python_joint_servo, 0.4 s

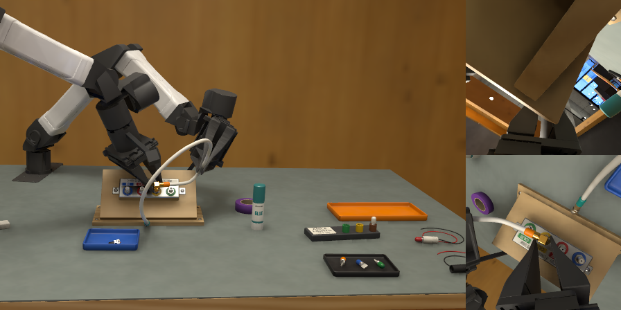R joints 40 17 99 37 84 -92, 432 -27 903, 29 37 -88, -66 -59 -46, 22. L joints 18 45 84 -28 19 15, 526 -23 939, 1 -100 -6, 90 4 -44, 6. Camera 636 -1193 1255, -4 97 -23, 100 5 5
right.servo_j([0.692, 0.305, 1.723, 0.638, 1.472, -1.600])
right.gripper.move(0.022)
left.servo_j([0.311, 0.784, 1.469, -0.485, 0.331, 0.267])
left.gripper.move(0.006)

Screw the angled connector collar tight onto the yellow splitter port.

right.servo_j([0.689, 0.218, 1.894, 0.469, 1.467, -1.738])
right.gripper.move(0.011)
left.gripper.move(0.005)
